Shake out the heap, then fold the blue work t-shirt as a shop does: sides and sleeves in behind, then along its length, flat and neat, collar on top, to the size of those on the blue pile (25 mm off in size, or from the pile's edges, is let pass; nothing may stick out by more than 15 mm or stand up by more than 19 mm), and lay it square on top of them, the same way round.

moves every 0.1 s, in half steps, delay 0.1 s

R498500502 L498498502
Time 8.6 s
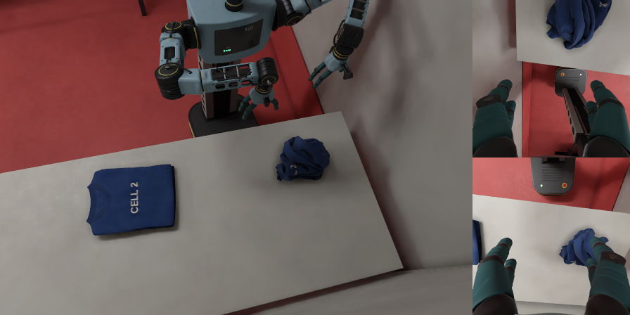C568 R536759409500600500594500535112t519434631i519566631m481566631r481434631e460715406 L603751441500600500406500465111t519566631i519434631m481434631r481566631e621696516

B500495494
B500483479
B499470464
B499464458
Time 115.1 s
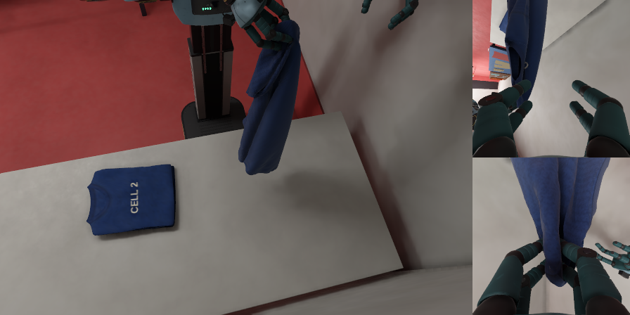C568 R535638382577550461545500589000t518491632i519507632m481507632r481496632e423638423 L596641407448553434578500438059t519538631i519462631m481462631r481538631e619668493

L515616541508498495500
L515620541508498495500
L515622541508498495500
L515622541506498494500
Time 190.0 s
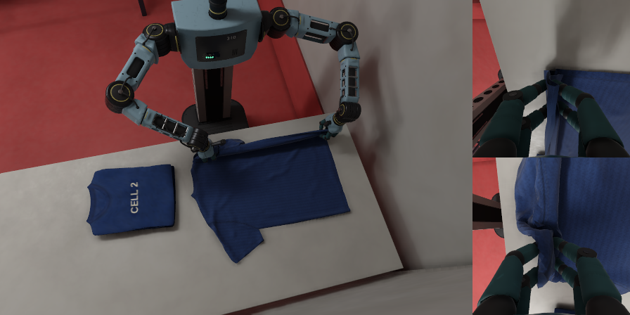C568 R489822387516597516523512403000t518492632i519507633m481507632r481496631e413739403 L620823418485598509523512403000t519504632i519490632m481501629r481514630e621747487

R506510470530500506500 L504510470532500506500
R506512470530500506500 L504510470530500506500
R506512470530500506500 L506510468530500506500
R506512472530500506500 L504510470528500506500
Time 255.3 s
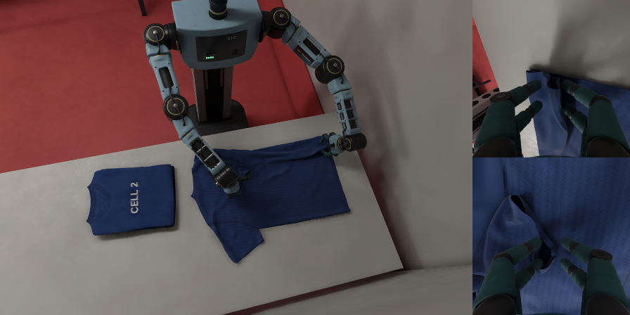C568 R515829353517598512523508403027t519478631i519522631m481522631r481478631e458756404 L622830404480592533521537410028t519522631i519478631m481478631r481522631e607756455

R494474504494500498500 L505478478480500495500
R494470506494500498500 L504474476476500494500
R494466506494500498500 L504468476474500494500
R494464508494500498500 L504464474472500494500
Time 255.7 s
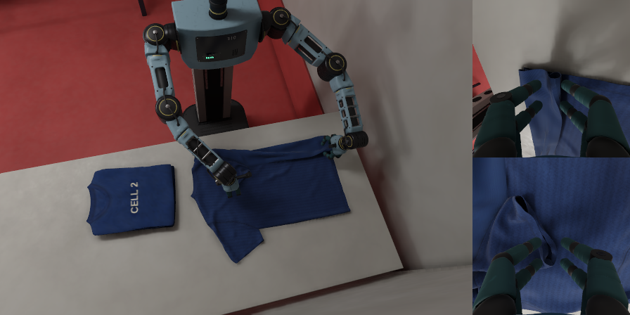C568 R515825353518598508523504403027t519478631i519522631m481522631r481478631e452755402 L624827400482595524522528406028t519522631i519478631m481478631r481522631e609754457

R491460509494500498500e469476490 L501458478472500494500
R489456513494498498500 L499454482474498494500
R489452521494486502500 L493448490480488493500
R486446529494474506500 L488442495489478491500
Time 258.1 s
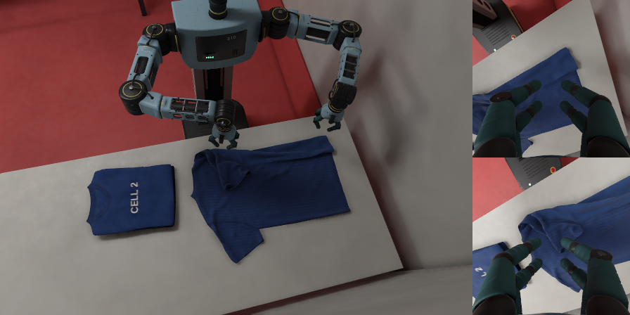C568 R504782385500600499598500481028t519478631i519522631m481522631r481478631e428731400 L606782407501600499597499476028t519522631i519478631m481478631r481522631e621738482

R487468543500456500500 L468468526500454500500
R487468543500456500500 L468466528500454500500
R487468545500456502500 L468466528502452500500
R487470541502460500500e494484504 L468468526500454500500
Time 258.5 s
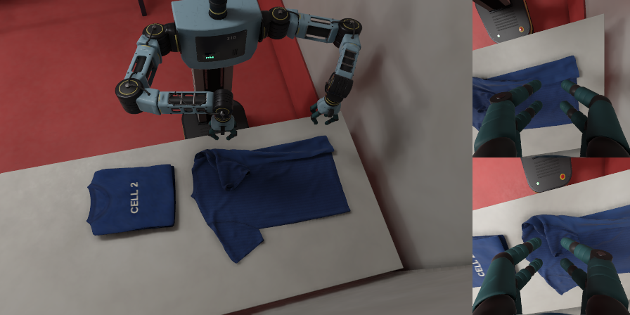C568 R502777391500600499600500505028t519478631i519522631m481522631r481478631e426730400 L601777411500600499600500502028t519522631i519478631m481478631r481522631e622737484

R490478531502470500500 L477478519502466500500
L485486511
hold
hold
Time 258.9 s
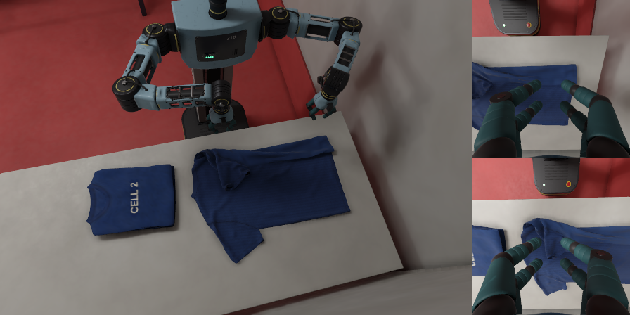C568 R501773397500600500597500522028t519478631i519522631m481522631r481478631e425728401 L597773414501600500598499522028t519522631i519478631m481478631r481522631e622736485

hold
hold
R503514488498514500500t500493500i500506500m500506500r500494500 L506514498498516500500t500506500i500494500m500493500r500507500
R506530474498528502500i500507500m500507500r500493500 L514530495498530500500t500507500i500493500
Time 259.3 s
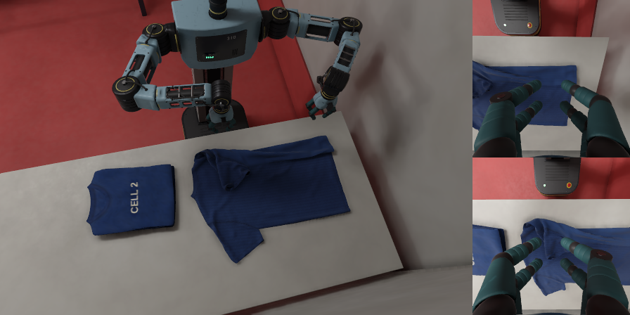C568 R501773397500600500597500523028t519478631i519522631m481522631r481478631e425728401 L597773414500600500597499523028t519522631i519478631m481478631r481522631e622736484

R511544461498540502500t500494500 L523544489500540500500
R511548457496546500500 L527548488500546500500
R511550455496548500500 L529550488500546500500
R511550457496548500500 L527550488500548500500
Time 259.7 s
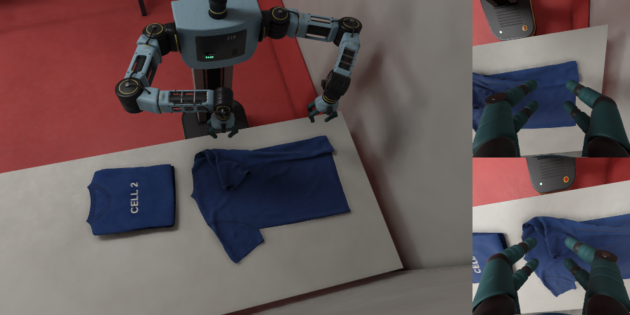C568 R502778392499600499600501506041t519471631i519528631m481529631r481472631e427730400 L600778413500600500600500505041t519529631i519471631m481472631r481528631e622737485

R511550457496548500500 L527550490498548500500
R511550457496548500500 L527550490498548500500
R511550455496548500500 L529550488498546500500
R511550455496548500500 L527550488500546500500
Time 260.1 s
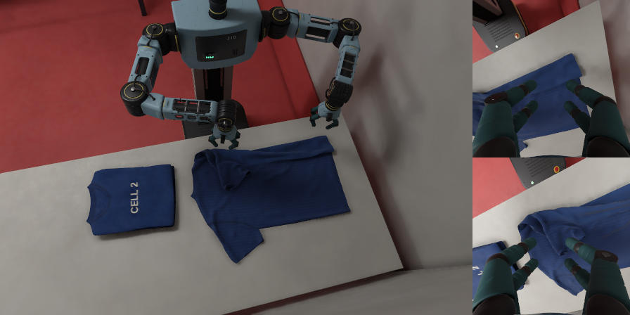C568 R504786384498600498598501480042t519471631i519529631m481529631r481471631e430733399 L605786411500600500598500479042t519529631i519471631m481471631r481529631e622739485

R511552455496548500500e524516498 L527548488500548498500
R511550455496548500500 L527548488498548498500
R511550455496548500500 L527548488498548498500
R511550457496548500500 L527550488498548500500
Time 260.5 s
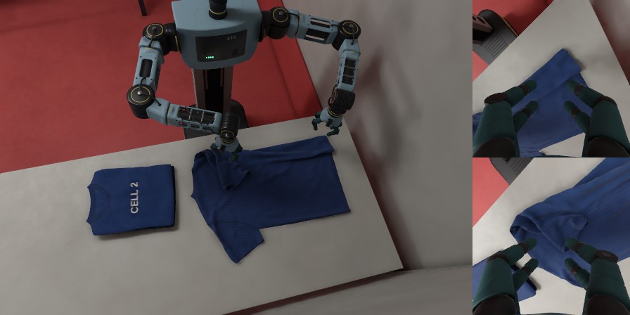C568 R507795377497600497589501455042t519471631i519529631m481529631r481471631e434736399 L610795408499600500589501454042t519529631i519471631m481471631r481529631e622741484

R511552457496548500500 L527552488498546500500
R511552457494548500500 L527552488498546500500e497508484
R509554458494548498500 L525554488498546498500e497504484
R508556462494546494500 L525554488498548498500e495508478
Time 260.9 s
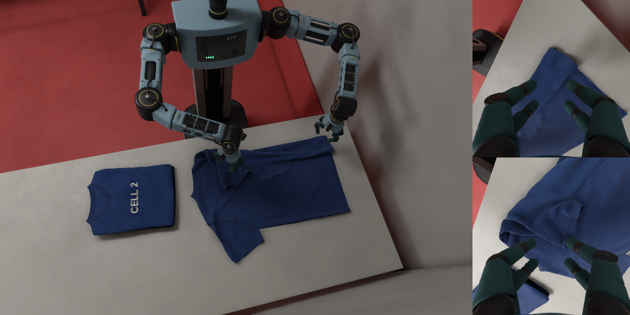C568 R509803370496600497574501433042t519471631i519529631m481529631r481471631e439740399 L614803406499600500574501433042t519529631i519471631m481471631r481529631e621743483

R506558464493546492500 L523556487498548498500
R506560464493548490500 L523558485500548500500
R506562466493548490500 L523560485500548500500
R508562466493548490500 L523562485498548498500
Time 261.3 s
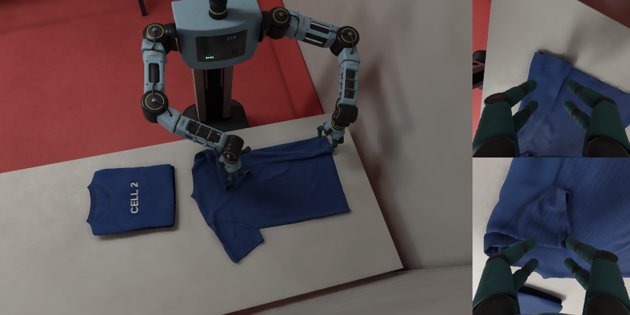C568 R510812364498600495555497416042t519471631i519529631m481529631r481471631e443745399 L618812404499600500554500416042t519529631i519471631m481471631r481529631e620745480

R508562466493546492500 L523562485498546498500
R508558468493544492500 L523558487498544498500
R503542478494532494500 L517542491498532498500
R501524488
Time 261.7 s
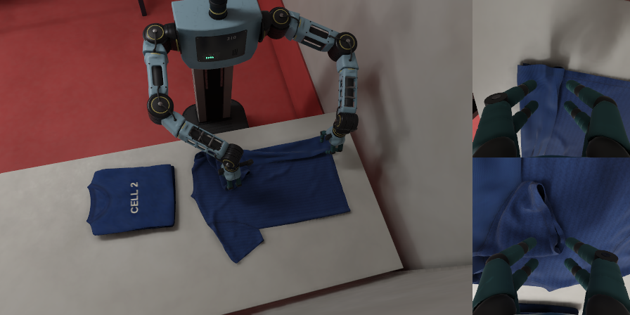C568 R512822358500600492532492405042t519471631i519529631m481529631r481471631e447750400 L622822401499600500531501405042t519529631i519471631m481471631r481529631e619748476

hold
hold
R498500502498502498500
L498498502500500500500
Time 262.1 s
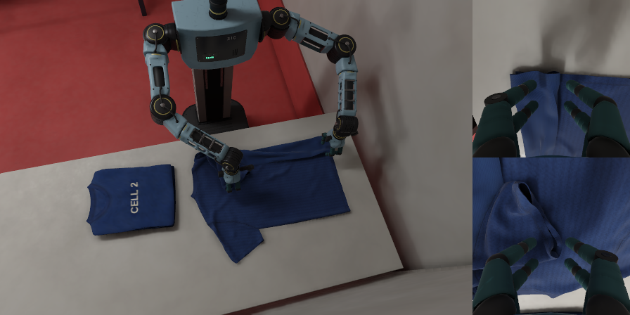C568 R512825356501600491524491403042t519471631i519529631m481529631r481471631e448752401 L624825400500600500523500403042t519529631i519471631m481471631r481529631e619749475

hold
R498498502
hold
R498502502 L498502502
R498508502 L498508502
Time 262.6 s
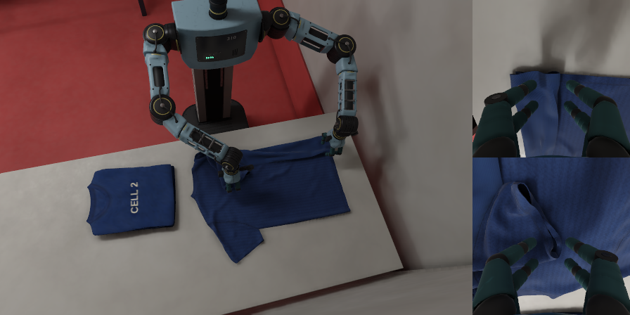C568 R512825356502599490523490403042t519471631i519529631m481529631r481471631e447752401 L624825400500600500523500403042t519529631i519471631m481471631r481529631e619749475

R498512502 L498512500
R498514502 L498514500
R498514502 L498512502
R498514502 L498512502
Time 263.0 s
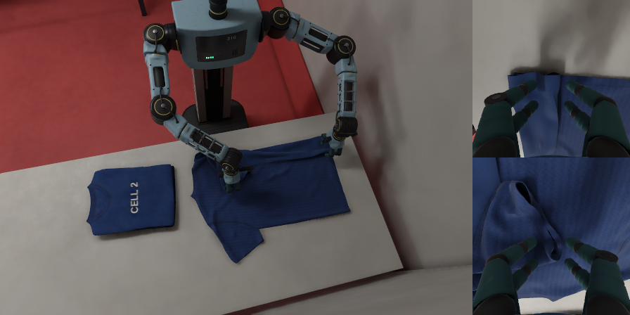C568 R513827356502599490523490403042t519471631i519529631m481529631r481471631e448753401 L624827400500600500523500403042t519529631i519471631m481471631r481529631e618750474

R498514502 L498514502
R498514502 L498514502
R498514502e510502503 L498514502
R498514502 L498514502
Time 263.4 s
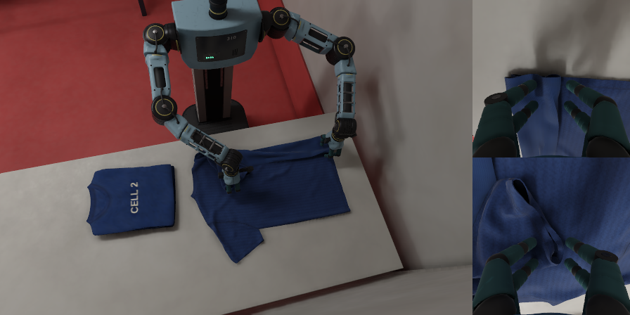C568 R513830356502600490523490403042t519471631i519529631m481529631r481471631e448754401 L624830400500600500523500403042t519529631i519471631m481471631r481529631e618750473

R496514502 L498514502
R496514502 L498512502
L498508502
hold
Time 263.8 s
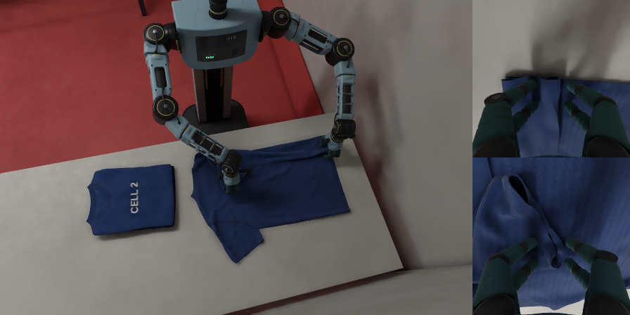C568 R512832356502600490523490403042t519471631i519529631m481529631r481471631e449755401 L624832400500600500523500403042t519529631i519471631m481471631r481529631e618751473

hold
R498500502
Rr500500501
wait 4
Rt500505500i500495500m500496500r500506500 Lt500495500i500505500m500505500r500495500
R498500502 L498500502
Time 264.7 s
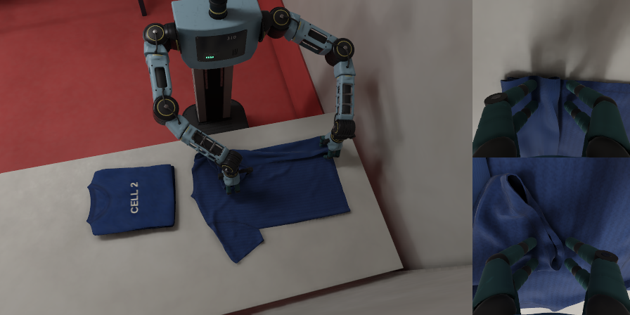C568 R512832356502599490523490403042t519471631i519529631m481529631r481471631e449755402 L624833400500600500523500403042t519529631i519471631m481471631r481529631e617751473

Rt500505500i500495500m500496500r500506499 Lt500495500i500505500m500505500r500495500
Rt500505500i500495500m500496500r500506499 Lt500495500i500505500m500505500r500495500
Rt500505500i500495500m500496500r500506500 Lt500495500i500505500m500505500r500495500
R498500502t500505500i500495500m500496500 Lt500495500i500505500m500505500r500495500
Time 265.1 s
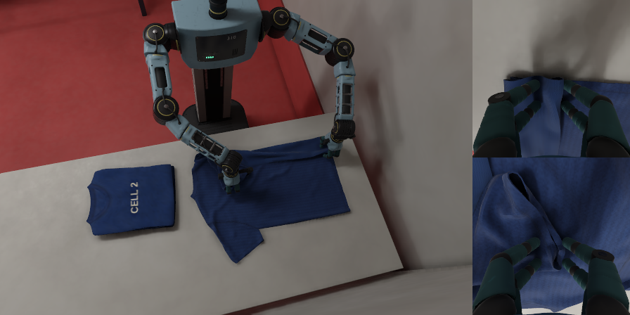C568 R513832356502599490523490403031t519477631i519523631m481525631r481477631e450755402 L624833400500600500523500403030t519523631i519476631m481476631r481523631e617752473

Rt500505500i500495500m500496500r500505500 Lt500495500i500505500m500505500r500495500
Rt500505500i500495500m500496500r500505500 Lt500495500i500505500m500505500r500495500
Rt500505500i500495500m500496500r500505500 Lt500495500i500505500m500505500r500495500
Rt500505500i500495500m500496500r500505500 Lt500495500i500505500m500505500r500495500
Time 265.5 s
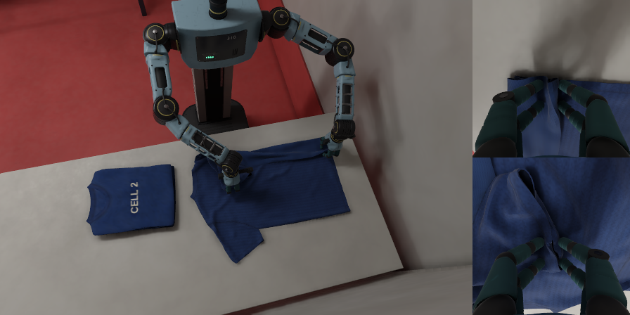C568 R513833356502599490523490403019t519483631i519518631m481520631r481483631e450755402 L624833400500600500523500403019t519517631i519482631m481482631r481517631e617752473

Rt500505500i500495500m500496500r500505500 Lt500495500i500505500m500505500r500495500
Rt500505500i500495500m500496500r500505500 Lt500495500i500505500m500505500r500495500
Rt500505500i500495500m500501500r500506500 Lt500495500i500505500m500505500r500495500
Rt500506500i500495500r500506500 Lt500495500i500505500m500505500r500495500
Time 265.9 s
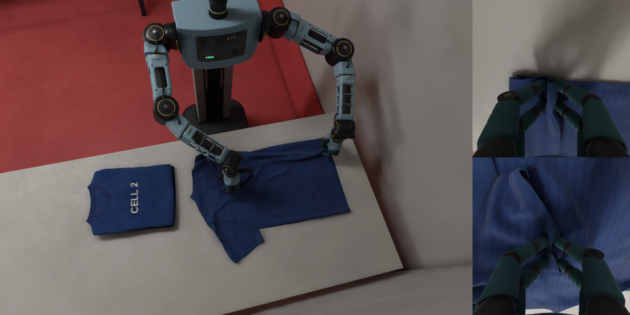C568 R513833356502599490523490403007t519489631i519512631m481516631r481488631e450755402 L624833400500600500523500403008t519511631i519487631m481487631r481512631e617752473

Rt500506500i500495500r500506500 Lt500495500i500505500m500506500r500495500
Rt500506500i500495500r500506500 Lt500495500i500506500m500506500r500495500
Rt500507499i500493499r500506499 Lt500494499i500507499m500507499r500494499
Rt500504498i500496498m500499500r500503499 Lt500493499i500503499m500508499r500493499
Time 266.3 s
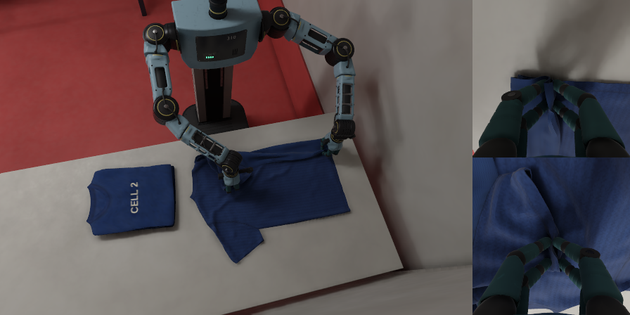C568 R513833356502599490523490403001t519493632i519510632m481518631r481494632e450755402 L624833400500600500523500403001t519507632i519489632m481490632r481509632e617752473

Rt500514493i500481491m500484495r500515492 Lt500498499m500504499r500492499
Rt500522487i500468481m500471486r500527482 Lt500491496i500513494m500513494r500489495
Rt500528482i500461472m500465479r500533474 Lt500482490i500528485m500527484r500475485
Lt499474484i500539475m500538473r500464474
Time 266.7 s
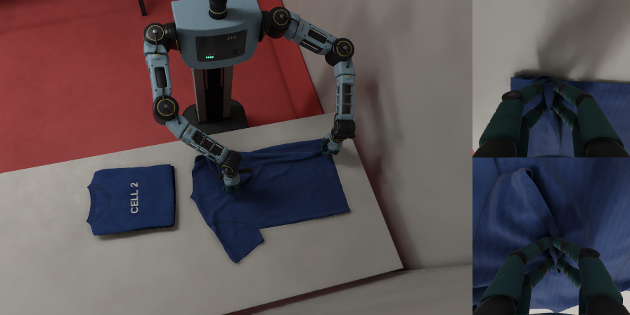C568 R513833356502599490523490403000t519494632i519509632m481514630r481498630e450755402 L624833400500600500523500403000t519506632i519489632m481491633r481508633e617751473

Lt499473482i500541471m500540470r500462471
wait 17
R498488502 L498492502
R496476504 L498484504
R496466506 L498478506
R496462506 L498474506
